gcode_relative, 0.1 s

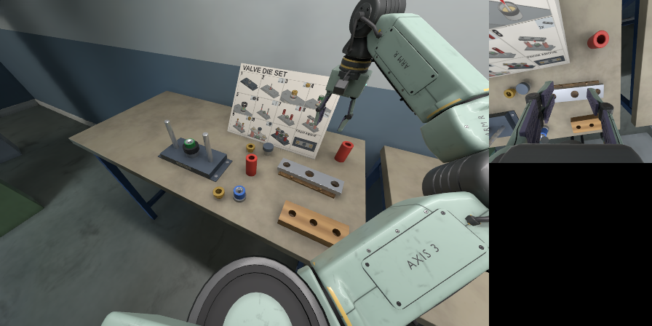R 723 -174 194, -1 0 -100, -48 -88 0, 58. Base. Head 10 46. Camera 235 14 470, 69 12 -72, 17 -99 0

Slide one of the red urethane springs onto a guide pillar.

G91 G1 X9.6 Y-20.8 Z-3.3 A0.0 B-0.2 C-0.6 S57.7
